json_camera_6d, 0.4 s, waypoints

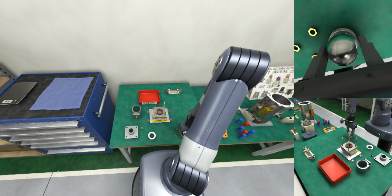R 263 237 745, 0 64 77, 100 -4 3, 56. Base. Head -3 50. Camera 753, 0 -64 -77
{"arm": {"position": [0.263, 0.237, 0.745], "rotation": [-0.053, -0.767, 0.640, 0.999, -0.042, 0.033], "gripper": 0.056}, "base": [0.000, 0.000, 0.000], "head": [-0.052, 0.872]}

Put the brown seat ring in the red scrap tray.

{"arm": {"position": [0.253, 0.182, 0.691], "rotation": [-0.053, -0.767, 0.640, 0.999, -0.042, 0.033], "gripper": 0.065}, "base": [0.000, 0.000, 0.000], "head": [-0.050, 0.870]}
